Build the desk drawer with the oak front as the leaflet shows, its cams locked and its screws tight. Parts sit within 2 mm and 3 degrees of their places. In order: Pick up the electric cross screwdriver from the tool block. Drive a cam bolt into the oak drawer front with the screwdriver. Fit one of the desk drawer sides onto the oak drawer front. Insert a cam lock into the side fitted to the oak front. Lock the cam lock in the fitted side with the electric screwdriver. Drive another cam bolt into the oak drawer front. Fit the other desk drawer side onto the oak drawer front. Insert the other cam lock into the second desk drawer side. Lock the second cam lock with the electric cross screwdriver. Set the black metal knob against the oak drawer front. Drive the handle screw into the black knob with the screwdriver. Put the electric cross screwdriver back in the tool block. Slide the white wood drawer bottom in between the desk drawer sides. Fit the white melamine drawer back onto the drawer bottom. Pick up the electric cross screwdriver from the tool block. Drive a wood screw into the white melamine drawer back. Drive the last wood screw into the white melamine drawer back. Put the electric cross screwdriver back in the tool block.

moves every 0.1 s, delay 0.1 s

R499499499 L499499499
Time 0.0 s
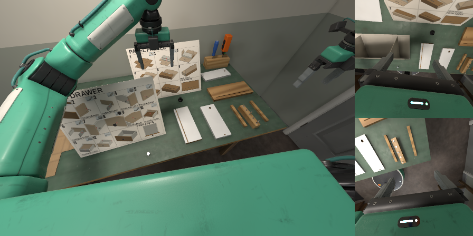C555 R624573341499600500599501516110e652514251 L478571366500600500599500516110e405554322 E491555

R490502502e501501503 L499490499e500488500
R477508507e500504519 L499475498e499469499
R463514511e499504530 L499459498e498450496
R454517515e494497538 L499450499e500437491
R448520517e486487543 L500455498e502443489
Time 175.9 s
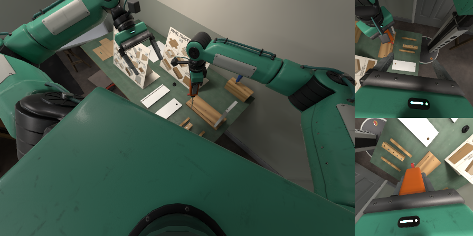C565 R519620349502600494488506599042e596564300 L472584347545576454428500431108e368563329 E528565

R508499516500466502500
R508500516500466502500
R508500516500466502500e494496503
R508501516501466502500e496496502
R509501516501466502500e497498501
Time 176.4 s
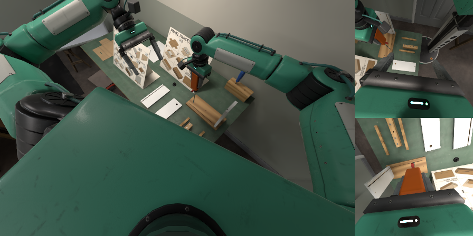C565 R523622359502600495430505572042e594563301 L472584347545576454428500431108e368563329 E528565

R509502515501466502500e494500503
R509502516501465502500e495499502
R509504516501465502500e494502502
R509506515502467501500e494504502
R508513514502469501500e493506502
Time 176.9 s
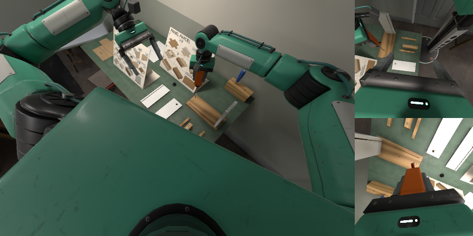C565 R528624368501600498401501515042e592563302 L472584347545576454428500431108e368563329 E528565

R507520511502473501500e493509502
R505525507501484500500e493513500
R503525502501494500500e493515500
R501516498e495511500
Re497503501
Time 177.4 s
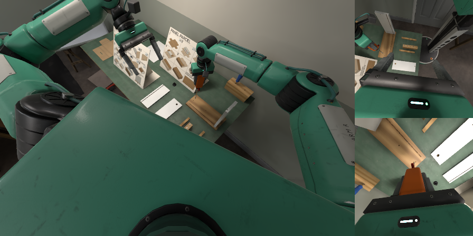C565 R530637373500600500401500484042e590569302 L472584347545576453428500431108e368563329 E528565

R500498498
hold
hold
R499501500
R497505501
R496506501
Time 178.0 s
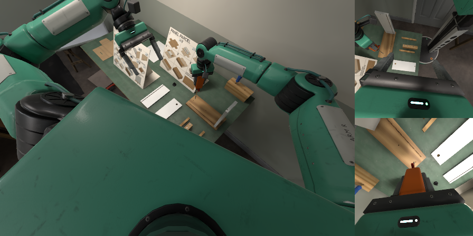C565 R530638373500600500401500484042e589569302 L472584347545576454428500431108e368563329 E528565

R497506501500500500500
R497506502
R497506502
hold
hold
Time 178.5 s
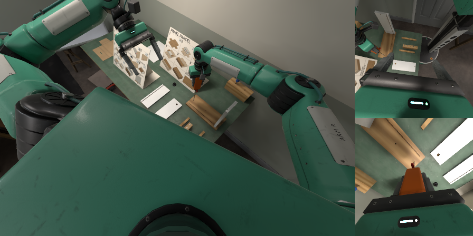C565 R528642375500600500401500484042e585572303 L472584347545576454428500431108e368563329 E528565

R501498498
hold
hold
R500499499
R500500499
R500500498
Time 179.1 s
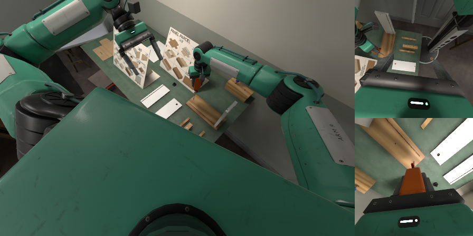C565 R528643375500600500401500484042e585572303 L472584347545576454428500431108e368563329 E528565

R501500498
R501498498
hold
hold
hold
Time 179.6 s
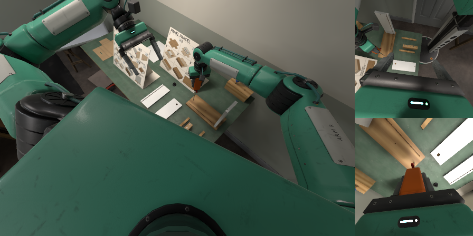C565 R528643375500600500401500484042e585573303 L472584347545576454428500431108e368563329 E528565

hold
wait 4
R500499498
hold
R500500498
hold
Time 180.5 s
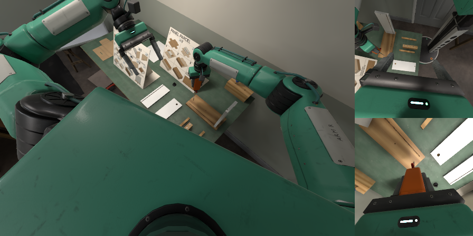C565 R528644375500600500401500484042e585573302 L472584347545576454428500431108e368563329 E528565

hold
hold
R501500499
R501502499
R500504498
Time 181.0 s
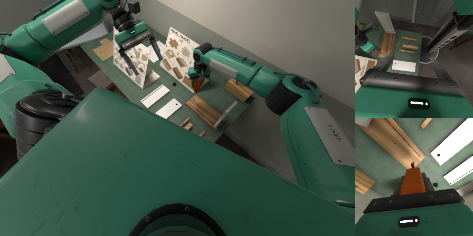C565 R528644375500600500401500484042e585573303 L472584347545576454428500431108e368563329 E528565

hold
hold
R501503498499500501500
hold
hold
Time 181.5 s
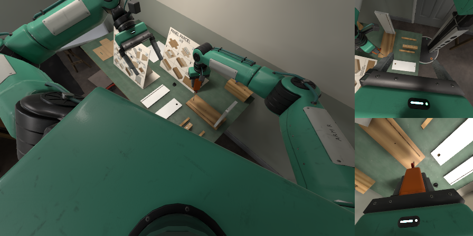C565 R528644376500600500401500483042e585573303 L472584348545576454428500431108e368564330 E528565

R500503498
hold
hold
hold
hold
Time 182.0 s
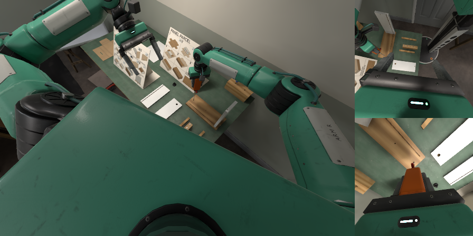C565 R528644376500600500401500483042e585573303 L472584347545576454428500431108e368563330 E528565

hold
hold
hold
hold
R500503498
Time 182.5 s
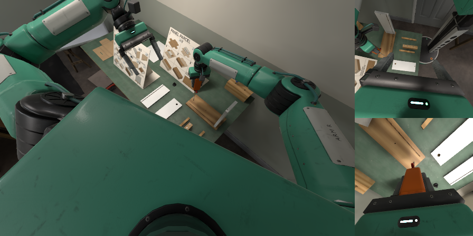C565 R528644376500600500401500483042e585573303 L472584347545576454428500431108e368563329 E528565

hold
hold
hold
hold
hold
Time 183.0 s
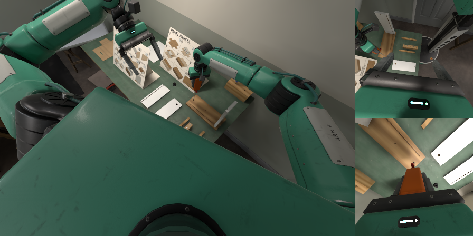C565 R528644376500600500401500483042e584573303 L472584347545576454428500431108e368563329 E528565

hold
hold
hold
hold
hold
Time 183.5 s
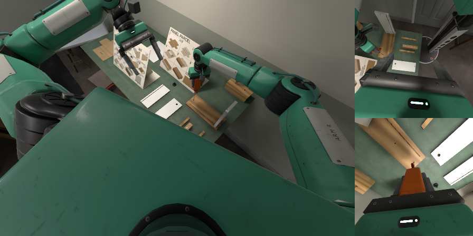C565 R528644376500600500401500483042e584573303 L472584347545576454428500431108e368563329 E528565

R499503498
hold
hold
R500503498
hold
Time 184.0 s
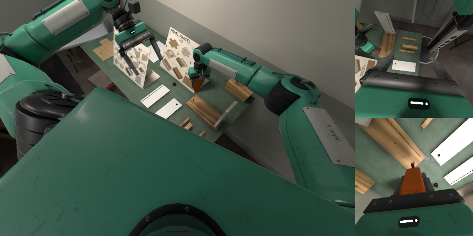C565 R528644376500600500401500483042e584573303 L472584347545576454428500431108e368563330 E528565

hold
hold
hold
hold
hold
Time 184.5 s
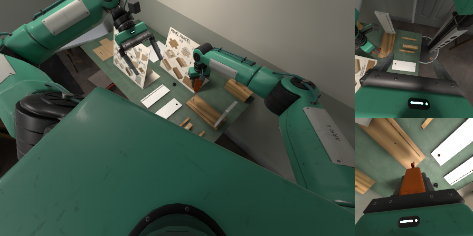C565 R528644376500600500401500483042e584573303 L472584347545576454428500431108e368563329 E528565

hold
hold
hold
hold
hold
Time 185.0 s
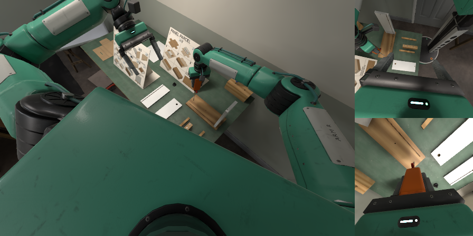C565 R528644376500600500401500483042e584573303 L472584347545576454428500431108e368563329 E528565

hold
hold
hold
hold
hold
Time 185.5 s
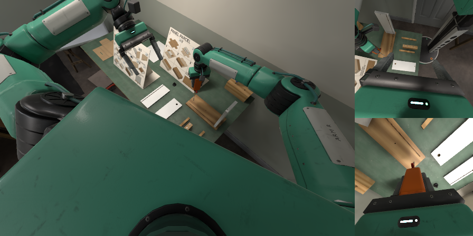C565 R528644376500600500401500483042e584573303 L472584347545576454428500431108e368563329 E528565

hold
hold
hold
hold
hold
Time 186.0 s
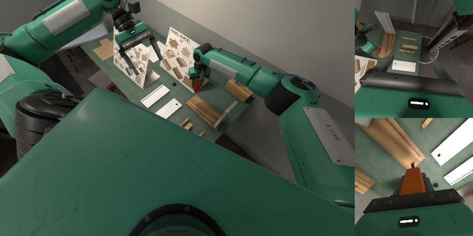C565 R528645376500600500401500483042e584573303 L472584347545576454428500431108e368563329 E528565

hold
hold
hold
hold
hold
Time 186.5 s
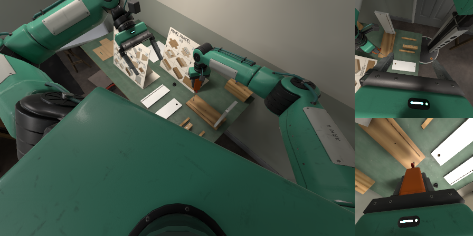C565 R528645376500600500401500483042e584573303 L472584347545576454428500431108e368563329 E528565

hold
hold
hold
hold
R500504498
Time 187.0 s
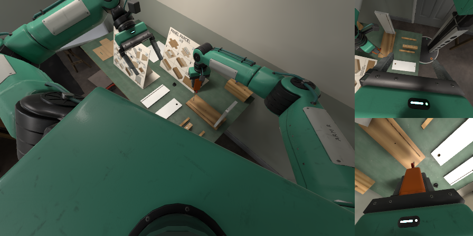C565 R528645376500600500401500483042e584573303 L472584347545576454428500431108e368563329 E528565

R500503498
hold
hold
hold
hold
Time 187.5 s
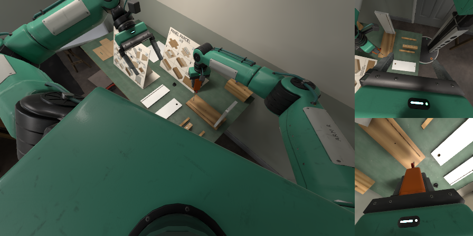C565 R528645376500600500401500483042e584574303 L472584347545576454428500431108e368563329 E528565

hold
hold
hold
hold
hold
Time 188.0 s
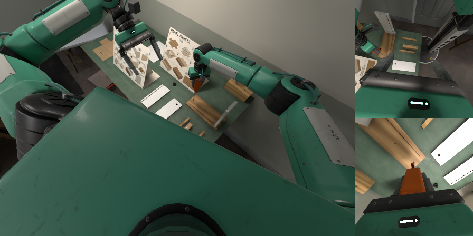C565 R528645376500600500401500483042e584574303 L472584347545576454428500431108e368563329 E528565

hold
hold
hold
hold
hold
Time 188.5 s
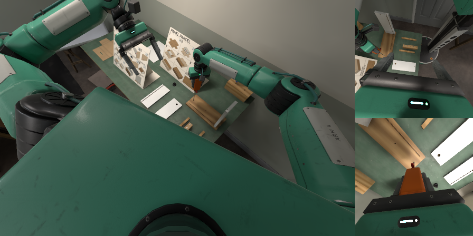C565 R528645376500600500401500483042e584574303 L472584347545576454428500431108e368563329 E528565

hold
R499504498
R499505498
hold
R500505498500501501500
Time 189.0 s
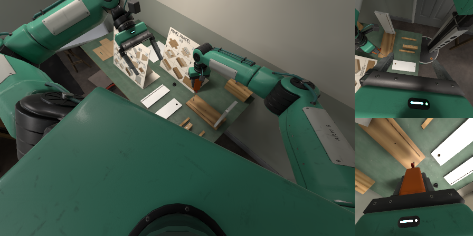C565 R528645376500600500401500483042e584574303 L472584347545576454428500431108e368563330 E528565

R500506498
hold
hold
hold
hold
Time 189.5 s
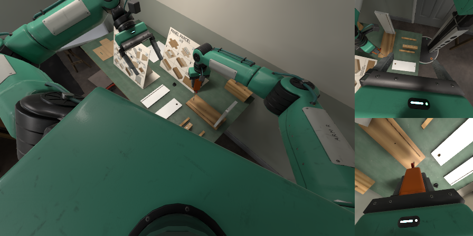C565 R528645376500600500401500483042e584574303 L472584348545576454428500431108e368564330 E528565

hold
R500506498
hold
hold
hold
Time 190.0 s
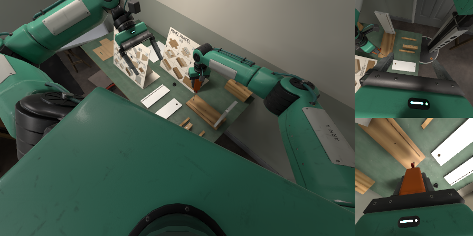C565 R528645376500600500401500483042e584574303 L472584348545576454428500431108e368564330 E528565

hold
hold
R500507498
R500510498
R500512498
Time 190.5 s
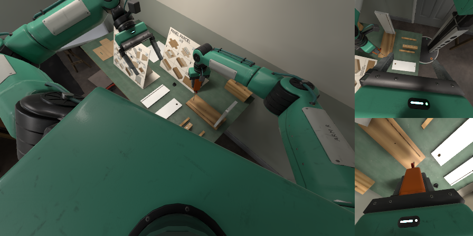C565 R528645376500600500401500483042e584574303 L472584348545576454428500431108e368564330 E528565

R500513498
R500513498
R500514498
R500514498
hold
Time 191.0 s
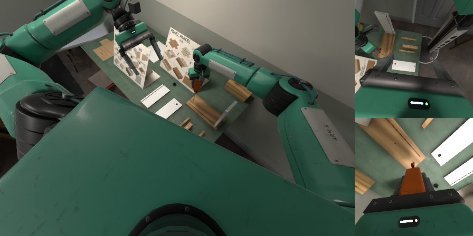C564 R528646377501600500402500483042e584574304 L472584348545576454428500431108e368564330 E528565

hold
R500514498
hold
hold
R500513498
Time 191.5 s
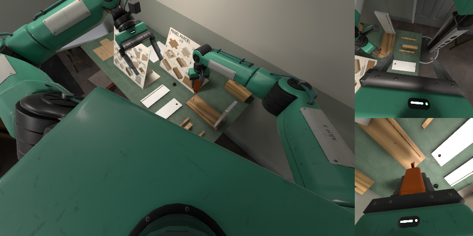C564 R528646377501600500402500482042e583575304 L472584348545576454428500431108e368564330 E528565

hold
hold
R500507498
R500498498
R500480498
R500464498
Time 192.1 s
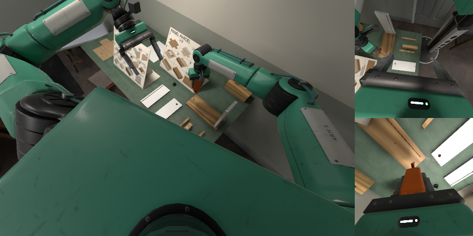C565 R528646376500600499401500483042e584574303 L472584348545576453428500431108e368564330 E528565

R500469497
R500486496
hold
hold
hold
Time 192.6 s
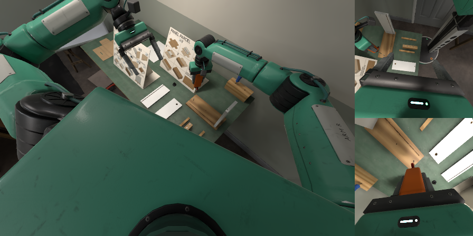C565 R528636375500600500401500484042e587570303 L472584347545576454428500431108e368563329 E528565

hold
R502485497
R507472495
R523471487e525484494
R539479478e540488486
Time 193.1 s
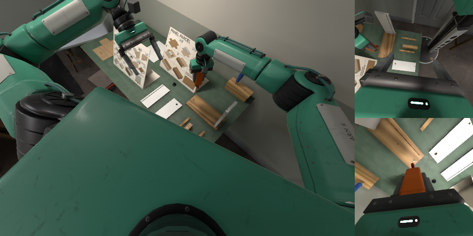C565 R529630375500600500401500484042e589567302 L472584347545576453428500431108e368563329 E528565

R548483473e547490480
R547485473
R538488478
R527491484
R514495490
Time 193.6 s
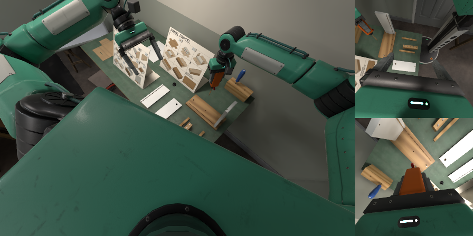C565 R550622363499600500401499484042e611562292 L472584347545576454428500431108e367563329 E528565

hold
hold
hold
hold
hold
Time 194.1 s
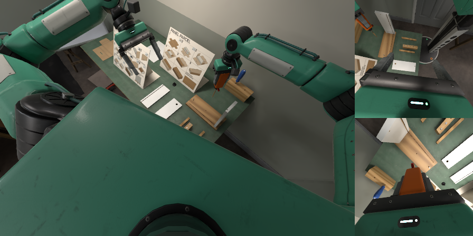C565 R554621361500600500401500484042e615562290 L472584347545576453428500431108e368563329 E528565

L500514497505503497500
L500531497511506494500
L499545497519510491500
L500552497526514489500
L500554497530517489500
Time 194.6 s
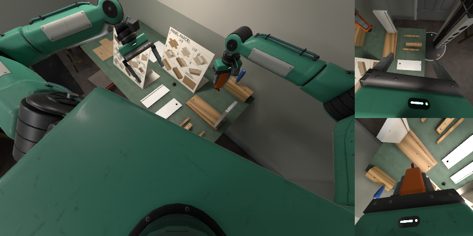C565 R554621361500600500401500484042e615562290 L472596347547579462423517439108e364558324 E528565

L500552498533518489500
L499548499534518491500
L499545500534518494500
L499543500534518497500
L499542500533517499500
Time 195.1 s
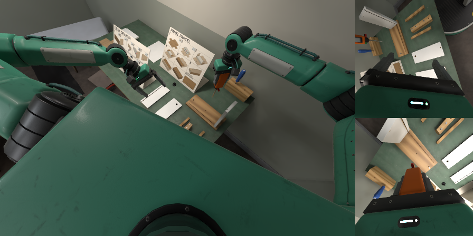C565 R554621361500600500401500484042e615562290 L471624347554584494416553489108e360547318 E528565

L499539500531516501500
L499535499528515502500
L499535499527514504500
L499538500527513506500
L499539500528512506500
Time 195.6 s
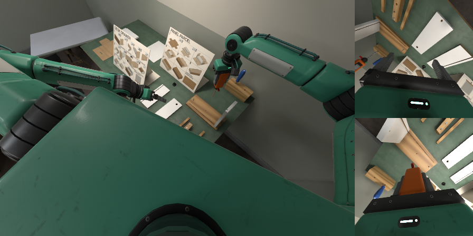C565 R554621361500600500401500484042e615562290 L470643347555581520419545538108e360556319 E528565

L498545499528513508500
L497550499527512510500
L499544499520508507500
L499534498512504504500
L500520499505502502500
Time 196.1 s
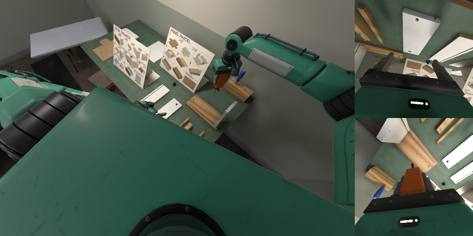C565 R554621361500600500401500484042e615562290 L470670347551572547429505570108e363581315 E528565

hold
hold
hold
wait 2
L500498499
L500498500
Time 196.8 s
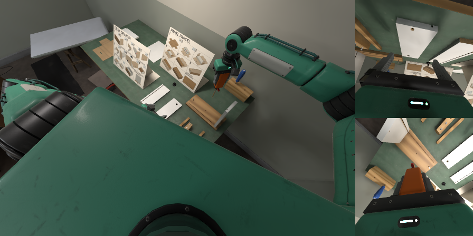C565 R554621361500600500401500484042e615562290 L469676347551571549430500572108e364586313 E528565

hold
hold
hold
L511512506
L521525513501500501500
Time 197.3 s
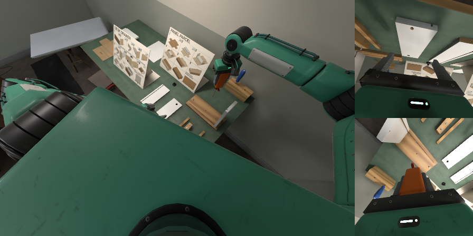C565 R554621361500600500401500484042e615562290 L470676347551571549430500572108e364585313 E528565

L523529515
L520526513
L515520511
L511513508
L506506504
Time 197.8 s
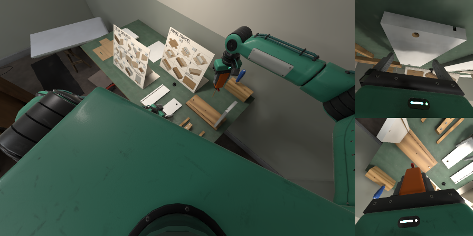C565 R554621361500600500401500484042e615562290 L480689354550571549430499572108e373602314 E528565

hold
hold
L500500499500500500460
L500500499500500500460
L500500499500500500460
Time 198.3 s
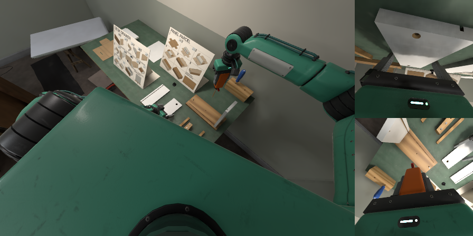C565 R554621361500600500401500484042e615562290 L481691356551571549431500572096e375604314 E528565

L500500499501499501460
L500500499501499501490
L500500499500500500490
L500500499500500500490
hold
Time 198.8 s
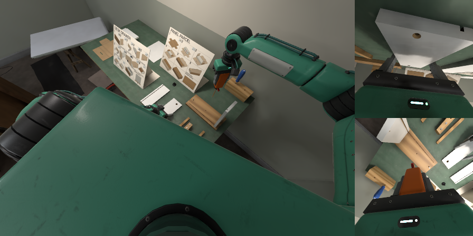C565 R554621361500600500401500484042e615562290 L481691356551571549431500572090e375604314 E528565

hold
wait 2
L500488499
L500476499
L501469499
L501470498
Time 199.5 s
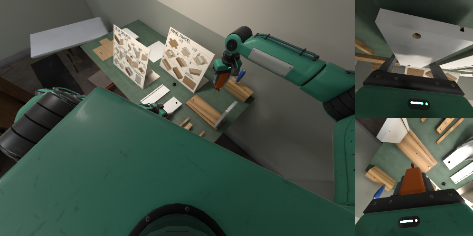C565 R554621361500600500401500484042e615562290 L481685356550571549430500572090e374601315 E528565

L501481498
L500493499
hold
hold
L505486501496498498500
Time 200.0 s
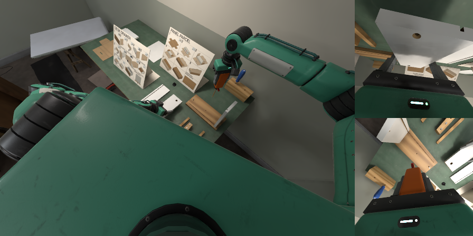C565 R554621361500600500401500484042e615562290 L481679356550571549430500572090e372596317 E528565

L510474504490496495500
L518472509480491492500
L526477513471487489500
L528480514467485489500
L525480513467485490500
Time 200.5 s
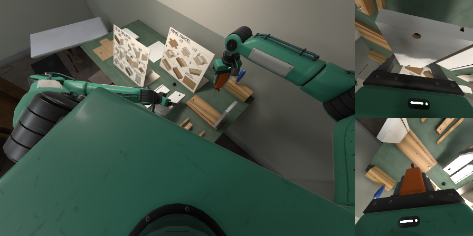C565 R554621361500600500401500484042e615562290 L490668361554578532422532554090e374591325 E528565

L522482510467484493500
L521482509466483496500
L521482508466483498500
L522482509466483499500
L522482510466483502500
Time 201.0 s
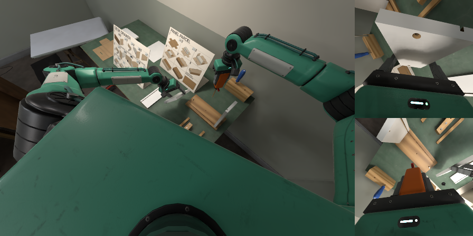C565 R554621361500600500401500484042e615562290 L502659368557582498418557498090e384591336 E528565

L521482510466484505500
L521480510467484507500
L523479511467484509500
L526477514467484511500
L527478516470486512500
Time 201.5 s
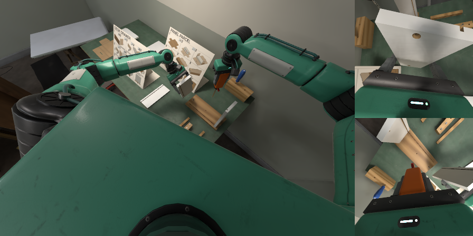C565 R554621361500600500401500484042e615562290 L513649374553577464422527443090e402596346 E528565

L520494512480491510500
L511510505490495506500
L504511500
hold
L499499498500500500500
